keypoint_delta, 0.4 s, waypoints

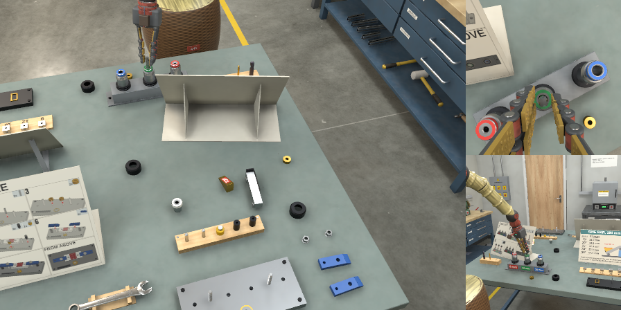R -273 985 1280, -7 95 -30, -99 -3 14, 22. Base. Camera 1146, 3 76 64, 100 -4 0

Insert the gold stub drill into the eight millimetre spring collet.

R530449507512500501495500498 B500500500
